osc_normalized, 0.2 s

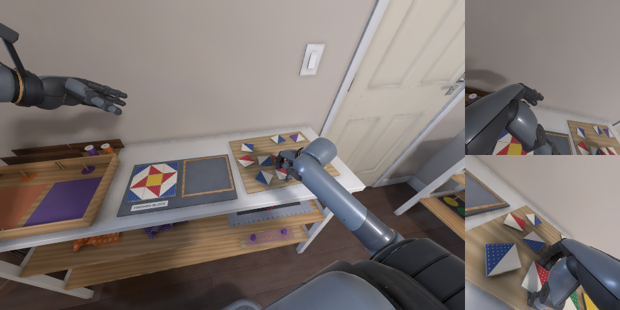R 462 -399 24, 2 0 -100, 98 -21 2, 53, tips 17 7 123, 26 77 124, 6 77 124, -13 40 65. L 607 78 338, -7 -81 -58, -99 -3 17, 96, tips 17 13 122, 29 -106 124, 6 -107 125, -18 -107 121. Camera 125 -32 531, 68 -29 -68, -39 -92 0

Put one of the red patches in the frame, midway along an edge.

[0.000, 0.001, 0.006, 0.000, 0.000, 0.000, 0.21, 0.000, 0.011, 0.000, 0.000, -0.010, 0.001, 0.000, -0.007, -0.004, 0.000, 0.000, -0.016, 0.000, 0.000, 0.000, 0.000, 0.000, 0.000, -1.00, 0.000, 0.000, 0.000, 0.000, 0.000, 0.000, 0.000, 0.000, 0.000, 0.000, 0.000, 0.000]
